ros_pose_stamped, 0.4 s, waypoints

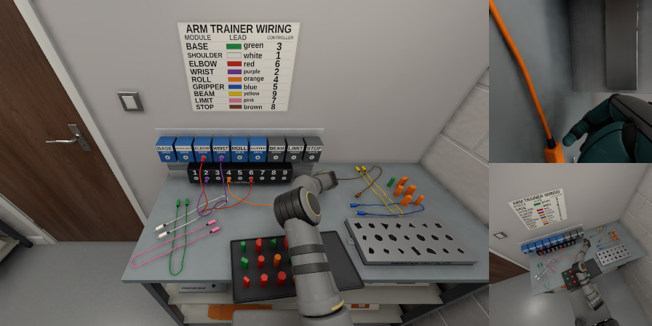R 653 -217 17, 14 -57 -81, 97 24 0, 13, tips 13 21 104, 13 58 105, 6 36 62. Base. Camera 26 158 668, 77 -1 -63, -1 -100 0
pose: {position: {x: 0.6531, y: -0.2174, z: 0.0175}, orientation: {x: 0.588, y: 0.748, z: -0.190, w: 0.244}}
gripper: {position: 0.0133}
thumb: {thumb_x: 0.0129, thumb_y: 0.0213, thumb_z: 0.1040}
index: {index_x: 0.0127, index_y: 0.0579, index_z: 0.1052}
middle: {middle_x: 0.0056, middle_y: 0.0364, middle_z: 0.0623}
base: {forward: 0.0000, left: 0.0000, turn_left: 0.000}

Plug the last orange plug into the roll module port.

pose: {position: {x: 0.6531, y: -0.2154, z: 0.0095}, orientation: {x: 0.588, y: 0.748, z: -0.190, w: 0.243}}
gripper: {position: 0.0091}
thumb: {thumb_x: 0.0134, thumb_y: 0.0253, thumb_z: 0.1029}
index: {index_x: 0.0136, index_y: 0.0529, index_z: 0.1041}
middle: {middle_x: 0.0055, middle_y: 0.0364, middle_z: 0.0613}
base: {forward: 0.0000, left: -0.0008, turn_left: 0.000}
